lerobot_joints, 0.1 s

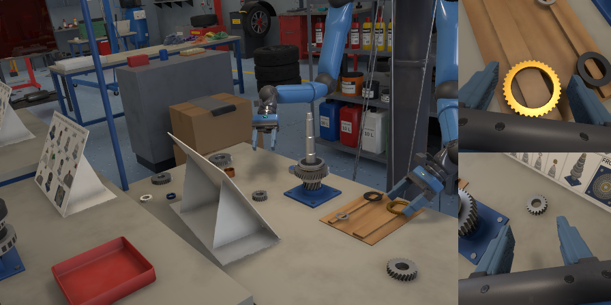R joints 9 11 90 33 -63 136, 648 -197 145, 66 39 -64, 50 -86 0, 57. L joints 25 12 69 50 -65 99, 590 281 32, 58 -50 -64, -64 -77 1, 90. Torso joints 707. Base. Camera 1689 749 695, -63 -68 -37, -70 70 -11
{"right_j1.pos": 9.1, "right_j2.pos": 11.3, "right_j3.pos": 90.1, "right_j4.pos": 33.0, "right_j5.pos": -63.2, "right_j6.pos": 135.9, "right_grip.pos": 61, "left_j1.pos": 24.9, "left_j2.pos": 12.0, "left_j3.pos": 68.6, "left_j4.pos": 50.3, "left_j5.pos": -65.1, "left_j6.pos": 99.2, "left_grip.pos": 96, "t1.pos": 706.5, "forward.pos": 0.0, "left.pos": 0.0, "turn_left.pos": 0.0}

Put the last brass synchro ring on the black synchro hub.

{"right_j1.pos": 9.1, "right_j2.pos": 11.3, "right_j3.pos": 90.1, "right_j4.pos": 33.0, "right_j5.pos": -63.2, "right_j6.pos": 135.9, "right_grip.pos": 61, "left_j1.pos": 25.0, "left_j2.pos": 12.1, "left_j3.pos": 68.1, "left_j4.pos": 50.5, "left_j5.pos": -64.8, "left_j6.pos": 98.9, "left_grip.pos": 67, "t1.pos": 706.5, "forward.pos": 0.0, "left.pos": -0.1, "turn_left.pos": 0.0}
